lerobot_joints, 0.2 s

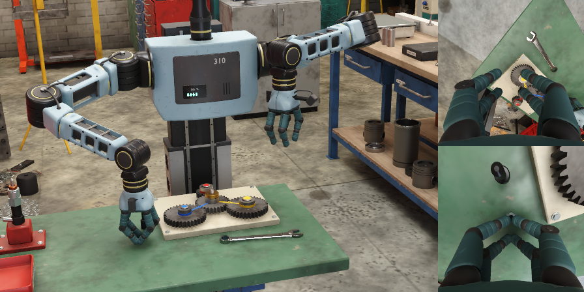R joints 78 61 -97 107 -101 75 160, 439 -259 18, 0 0 -100, 36 93 0, 1, tips 18 -8 128, 19 9 128, -19 5 130, -19 -5 130. L joints 120 44 -107 116 -69 85 20, 405 138 226, 0 0 -100, 68 -73 0, 29, tips 18 23 131, 19 -23 131, -19 -23 131, -19 23 131. Torso joints 714. Base. Camera 1954 -373 796, -92 20 -34, 23 97 -4
{"right_j1.pos": 77.6, "right_j2.pos": 60.5, "right_j3.pos": -97.2, "right_j4.pos": 107.4, "right_j5.pos": -101.4, "right_j6.pos": 74.7, "right_j7.pos": 159.8, "right_grip.pos": 1, "right_thumb_x.pos": 18.4, "right_thumb_y.pos": -8.0, "right_thumb_z.pos": 128.3, "right_index_x.pos": 18.6, "right_index_y.pos": 8.9, "right_index_z.pos": 128.2, "right_middle_x.pos": -18.6, "right_middle_y.pos": 4.8, "right_middle_z.pos": 129.6, "right_ring_x.pos": -18.6, "right_ring_y.pos": -4.9, "right_ring_z.pos": 129.7, "left_j1.pos": 119.7, "left_j2.pos": 44.3, "left_j3.pos": -106.8, "left_j4.pos": 115.6, "left_j5.pos": -69.2, "left_j6.pos": 85.5, "left_j7.pos": 20.1, "left_grip.pos": 26, "left_thumb_x.pos": 18.4, "left_thumb_y.pos": 22.9, "left_thumb_z.pos": 131.1, "left_index_x.pos": 18.6, "left_index_y.pos": -22.7, "left_index_z.pos": 131.1, "left_middle_x.pos": -18.6, "left_middle_y.pos": -22.9, "left_middle_z.pos": 130.9, "left_ring_x.pos": -18.6, "left_ring_y.pos": 22.9, "left_ring_z.pos": 130.6, "t1.pos": 714.2, "forward.pos": 0.0, "left.pos": 0.0, "turn_left.pos": 0.0}

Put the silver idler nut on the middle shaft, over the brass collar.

{"right_j1.pos": 79.6, "right_j2.pos": 60.9, "right_j3.pos": -96.1, "right_j4.pos": 110.3, "right_j5.pos": -100.0, "right_j6.pos": 77.6, "right_j7.pos": 152.8, "right_grip.pos": 0, "right_thumb_x.pos": 18.4, "right_thumb_y.pos": 8.0, "right_thumb_z.pos": 119.3, "right_index_x.pos": 18.6, "right_index_y.pos": -16.1, "right_index_z.pos": 113.1, "right_middle_x.pos": -18.6, "right_middle_y.pos": -23.2, "right_middle_z.pos": 109.6, "right_ring_x.pos": -18.6, "right_ring_y.pos": 24.0, "right_ring_z.pos": 109.7, "left_j1.pos": 119.8, "left_j2.pos": 44.4, "left_j3.pos": -106.8, "left_j4.pos": 115.8, "left_j5.pos": -69.2, "left_j6.pos": 85.5, "left_j7.pos": 20.2, "left_grip.pos": 26, "left_thumb_x.pos": 18.3, "left_thumb_y.pos": 22.9, "left_thumb_z.pos": 131.1, "left_index_x.pos": 18.6, "left_index_y.pos": -22.7, "left_index_z.pos": 131.1, "left_middle_x.pos": -18.6, "left_middle_y.pos": -22.2, "left_middle_z.pos": 131.3, "left_ring_x.pos": -18.6, "left_ring_y.pos": 22.3, "left_ring_z.pos": 130.5, "t1.pos": 714.2, "forward.pos": -0.1, "left.pos": -0.1, "turn_left.pos": 0.0}
